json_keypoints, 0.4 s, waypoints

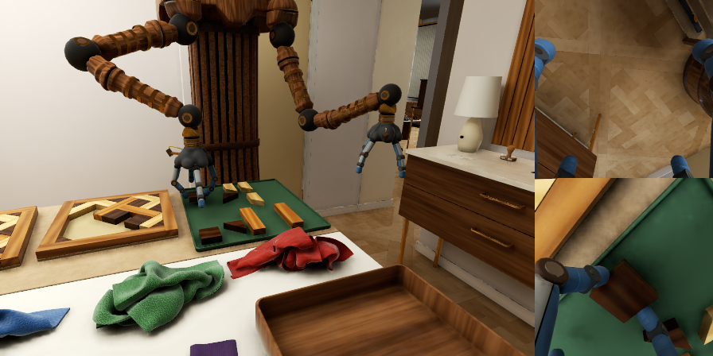R 488 -322 47, 0 0 -100, 9 100 0, 54, tips 0 -37 179, 134 0 167, 0 37 178, -134 0 167. L 680 392 117, 0 0 -100, 0 -100 0, 195, tips 0 110 179, 110 0 179, 0 -110 179, -110 0 179. Base. Camera 1557 -540 466, -85 41 -32, 43 90 1
{"right": {"points": [487.9, -322.4, 166.7, 485.0, -358.8, 46.6, 491.3, -285.3, 46.7], "thumb": [0.0, -36.7, 178.5], "index": [133.9, 0.0, 167.0], "middle": [-0.4, 36.7, 178.3], "ring": [-133.5, 0.0, 167.3]}, "left": {"points": [680.1, 391.6, 237.3, 679.8, 284.0, 117.2, 679.9, 499.4, 117.4], "thumb": [0.0, 109.7, 178.8], "index": [109.7, 0.0, 178.8], "middle": [0.0, -109.8, 178.8], "ring": [-109.8, 0.0, 178.8]}, "base": [0.0, 0.0, 0.000]}

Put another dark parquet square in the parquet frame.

{"right": {"points": [485.3, -345.4, 192.0, 481.4, -374.3, 71.9, 489.6, -315.7, 72.1], "thumb": [0.0, -24.4, 173.7], "index": [120.3, 0.0, 175.0], "middle": [-0.4, 20.2, 171.5], "ring": [-120.0, 0.0, 175.4]}, "left": {"points": [680.1, 391.9, 237.2, 679.8, 284.1, 117.3, 679.9, 499.5, 117.1]}, "base": [0.0, 0.1, 0.000]}
